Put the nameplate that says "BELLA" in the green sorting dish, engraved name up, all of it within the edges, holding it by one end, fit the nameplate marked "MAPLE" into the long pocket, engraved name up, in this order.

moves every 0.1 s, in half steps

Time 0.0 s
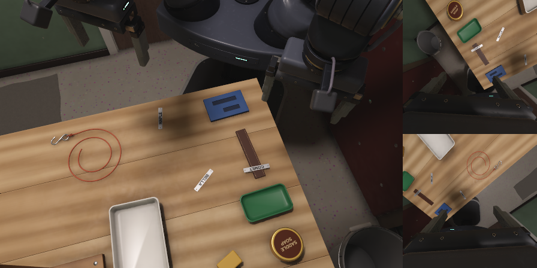C565 R462603342500600500408500539110e457542420 L543614319500600500408500539110e589541381

R501498502 L501498502500500500460
L488506495500502500460
L467516486500504500460
L441530475500508500500
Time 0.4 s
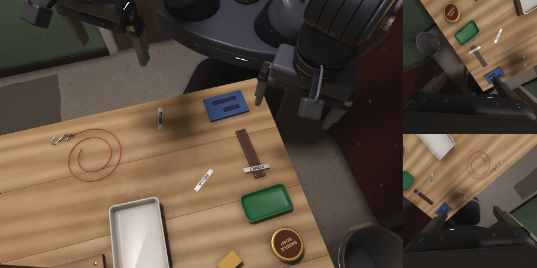C565 R462603342500600500408500539110e457542420 L538617317500600500409500540106e587541378

L419542464500512500500
L408552459498512501460
L403558459498514501460
L408562459499514502460
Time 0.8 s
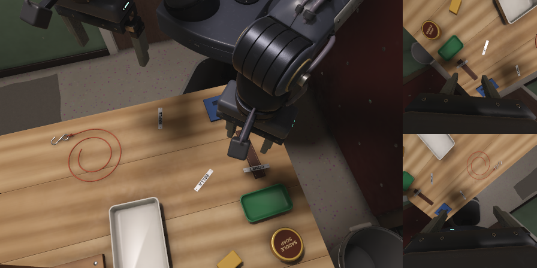C565 R462603342500600500408500539110e457542420 L519628308501600500413500549048e573547364

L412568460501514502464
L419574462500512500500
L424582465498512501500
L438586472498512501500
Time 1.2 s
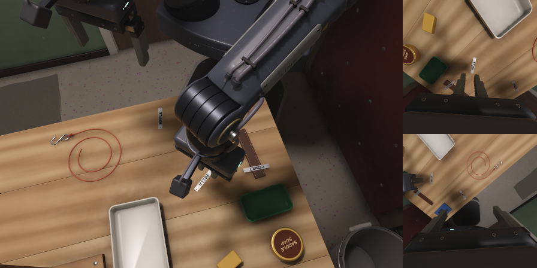C565 R462603342500600500408500539110e457542420 L502645300501600501418500557020e558558351

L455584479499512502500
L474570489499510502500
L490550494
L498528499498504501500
